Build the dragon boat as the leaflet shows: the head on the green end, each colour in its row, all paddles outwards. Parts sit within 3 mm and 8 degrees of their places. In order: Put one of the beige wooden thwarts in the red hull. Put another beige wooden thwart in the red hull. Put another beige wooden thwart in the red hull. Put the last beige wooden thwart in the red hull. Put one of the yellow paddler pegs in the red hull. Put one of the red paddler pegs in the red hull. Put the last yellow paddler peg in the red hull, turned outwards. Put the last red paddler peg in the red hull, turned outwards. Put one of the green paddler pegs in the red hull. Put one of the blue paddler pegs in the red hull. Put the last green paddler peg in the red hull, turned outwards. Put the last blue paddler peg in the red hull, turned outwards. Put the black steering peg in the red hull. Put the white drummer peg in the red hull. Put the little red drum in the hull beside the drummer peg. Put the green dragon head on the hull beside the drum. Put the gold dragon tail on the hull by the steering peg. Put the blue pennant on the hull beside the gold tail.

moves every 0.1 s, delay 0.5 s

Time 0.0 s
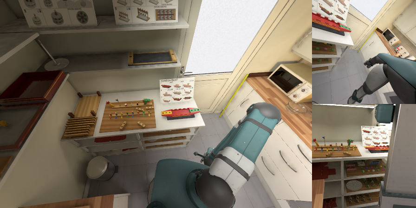C551 R591722303500600500572500570096t515488623i521606624m504606625e603592309 E511552

hold
B500500502
B502500506
B504500512
B506500518
B507500524
B509500530
B510500535
B512500540
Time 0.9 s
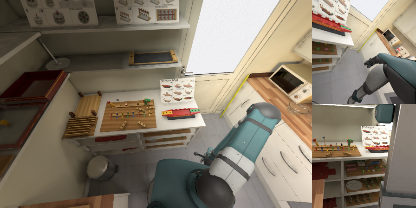C551 R591722303500600500572500570096t515488623i521606624m504606625e603592310 E511552

B514501546
R499500501 B516501551
B517501555
B518501559
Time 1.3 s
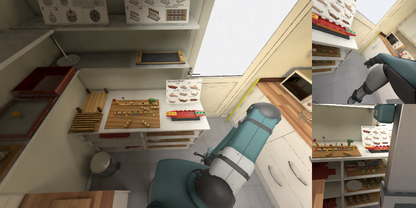C551 R591722303500600500572500570096t515488623i521606624m504606625e603592310 E511552

B519501564
B520501567
B522502571
B523502574
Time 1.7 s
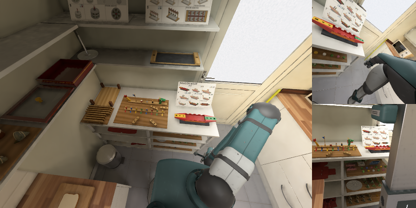C552 R591722303500600501572500570096t515488623i521606624m504606625e603592310 E511552

B524502576
B524502578
B525502581
B525502582
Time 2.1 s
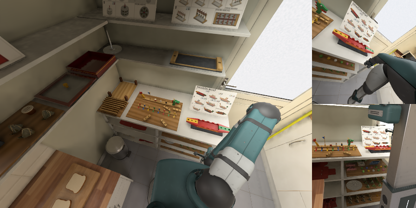C551 R591722303500600501572500570096t515488623i521606624m504606625e603592310 E511552

B526502584
B526502584
B526502585
B526502585
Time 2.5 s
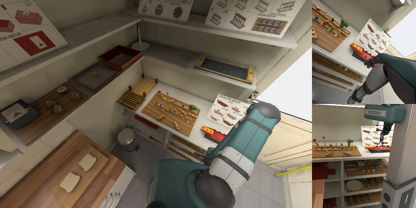C551 R591722303500600500572500570096t515488623i521606624m504606625e603592310 E511552

B526503585
B525503584
B525502581
B524502578
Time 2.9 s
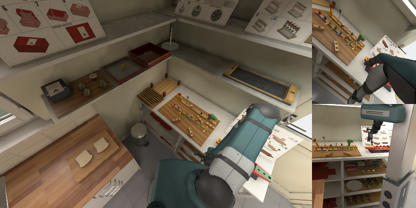C552 R591722303500600500572500570096t515488623i521606624m504606625e603592309 E511552

B524502578
B523502576
B522502572
B521502570
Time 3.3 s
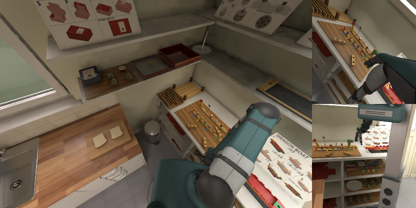C552 R591722303500600500572500570096t515488623i521606624m504606625e603592309 E511552

B521502567
B519502562
B518502558
B516502554
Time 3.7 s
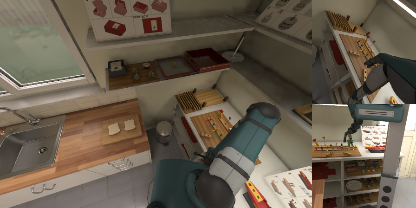C552 R591722303500600500572500570096t515488623i521606624m504606625e603592309 E511552

B515502548
B513502543
B512501539
B510501534
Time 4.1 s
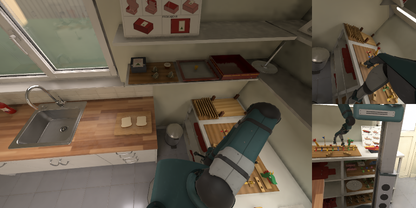C552 R591722303500600500572500570096t515488623i521606624m504606625e603592309 E511552

B508501529
B506501523
R500500499 B505501518
R501500499 B503501512
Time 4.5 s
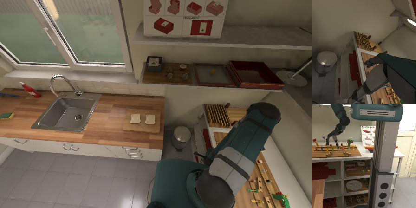C552 R591722303500600500572500570096t515488623i521606624m504606625e603592309 E511552

hold
B496501502
B488501502
B477501504
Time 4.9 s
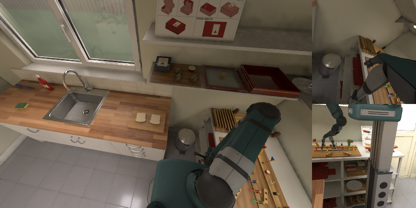C551 R591722303500600500572500570096t515488623i521606624m504606625e603592310 E511552

B466501507
B457500510
B449500510
B443499509
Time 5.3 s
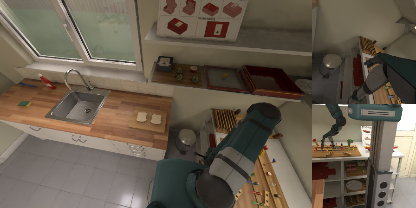C552 R591722302500600500572500570096t515488623i521606624m504606625e603592308 E511552

B438499509
B435499507
B432499506
B433498506
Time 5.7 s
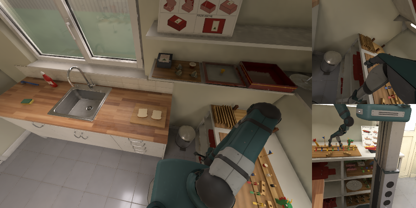C552 R591722302500600500572500570096t515488623i521606624m504606625e603592309 E511552

B434498505
B438498502
B444498500
B451498500
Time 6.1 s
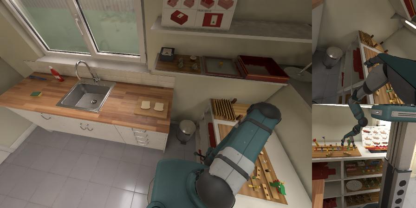C551 R591722303500600500572500570096t515488623i521606624m504606625e603592309 E511552

B459499498
B468499497
B478499498
B489499499
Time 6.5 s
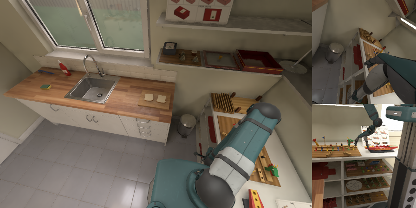C551 R591722303500600501572500570096t515488623i521606624m504606625e603592310 E511552

hold
hold
hold
hold
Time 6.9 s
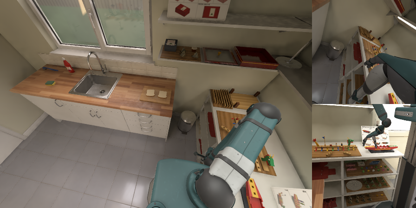C551 R591722303500600501572500570096t515488623i521606624m504606625e603592310 E511552

hold
hold
B500500500
E492500
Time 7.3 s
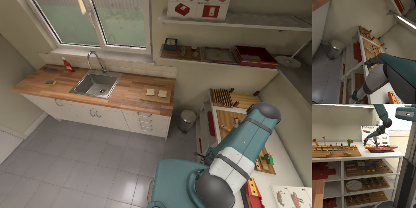C552 R591722302500600500572500570096t515488623i521606624m504606625e603592309 E511552

E471501
E441503
E409504
E381505
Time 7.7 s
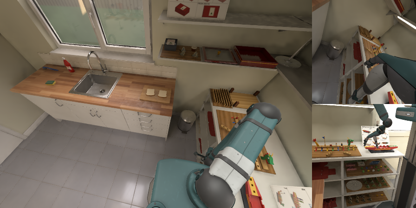C552 R591722302500600500572500570096t515488623i521606624m504606625e603592309 E511552

E360506
E349506
E348507
E358506
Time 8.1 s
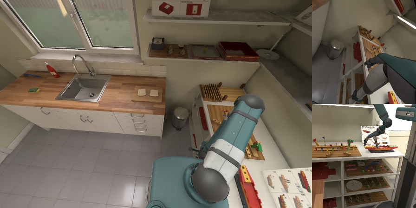C552 R574722321500600500556500583096t515488623i521606624m504606625e585591330 E500552

E378505
E406504
E440503
hold
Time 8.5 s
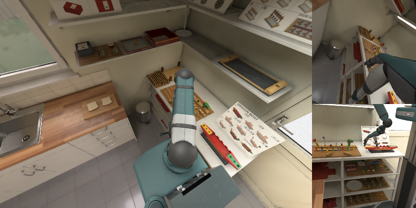C554 R507721350500600500497500600096t515488623i521606624m504606625e510591363 E464554

hold
hold
hold
hold
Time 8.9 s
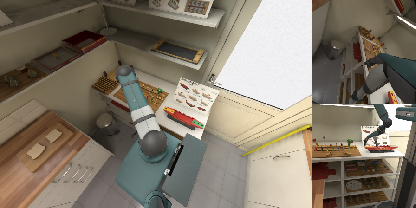C555 R454721343500600500453500588096t515488623i521606624m504606625e450591356 E437555

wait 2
Rm500497500
Ri498500500m500480498
Ri496500500m500453483
Ri495500500m502445459
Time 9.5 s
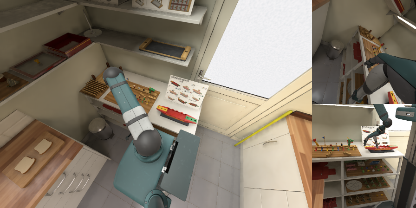C555 R449721341500600500449500586096t515488623i521606624m504606625e445591354 E435555

Rm502462455
Ri498500500m502486468
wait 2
R496501507t500502501i500498501
R491503517t500505502i500495502
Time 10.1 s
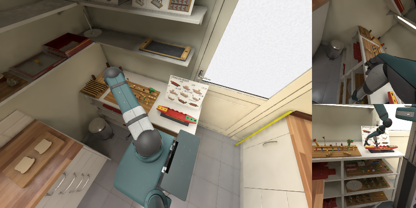C555 R449721341500600500449500586075t515488623i517605624m505550596e445591354 E435555

R485504530501499499500t500518504i500482504m500500497
R480504540501498498500t500509502i500493502m500500499
R478500547t500496499i500506498m500500501
R480496549501500499500
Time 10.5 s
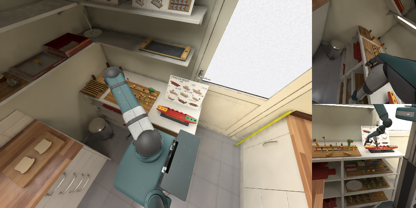C555 R449721341500600500449500586072t515488623i516605624m506544575e445590354 E435555

R483492550501501499500
R485489551501501499500
R489485551501501498500
R492482550501502498500
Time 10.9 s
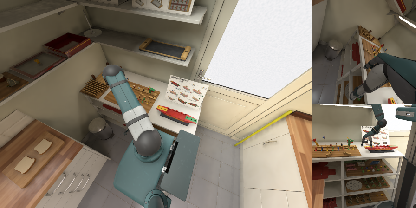C555 R442723355501600501448500585053t515500626i516592628m506544573e447584353 E435555

R496478550
R500476549501503499500
R504474547501503499500
R506472545501503499500
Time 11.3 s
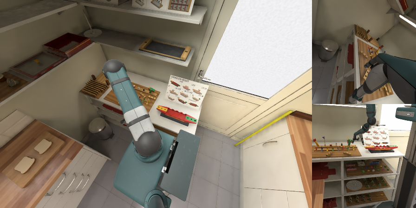C555 R434719377503600502449500586065t515491624i516598626m506544575e452577352 E435555

R509472543501503499500
R512473539501503499500
R512476532501503499500
R511481524500503499500
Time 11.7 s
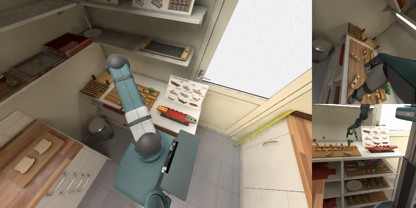C555 R433709399505600503452500588066t515491624i516598626m506544575e458571352 E435555

R507487516
R505492510
R503496505
hold
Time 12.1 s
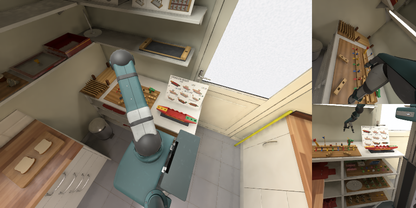C555 R437698416507600503456500590066t515491624i516598626m506544575e464567351 E435555

hold
hold
R500502499
R500505500e500505500
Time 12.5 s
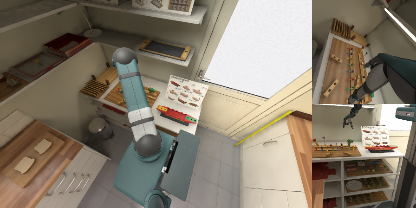C555 R440693423508600503458501591066t515491624i516599626m506544575e466565351 E435555

R500509500e500509500
R500513500e500514499
R500518500e500518499
R500522500e500522500
R500526500e499524502
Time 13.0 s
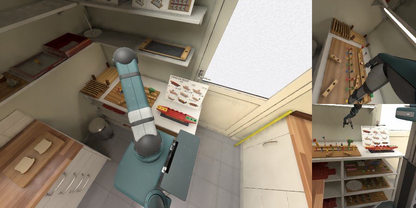C555 R440693423508600503458501591066t515491624i516599626m506544575e466566351 E435555

R500525500e499524502
R500523500e500522501
R500521500e500521500
R500521500e500521500
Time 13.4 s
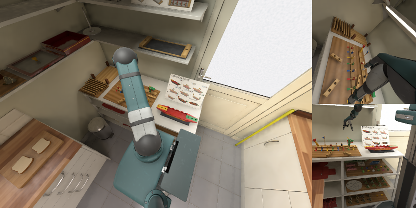C555 R440693423508600503458501591066t515491624i516599626m506544575e466567351 E435555

R500521500e500521500
R500520500e500520499
R500520499e500520499
R500521499e500521500
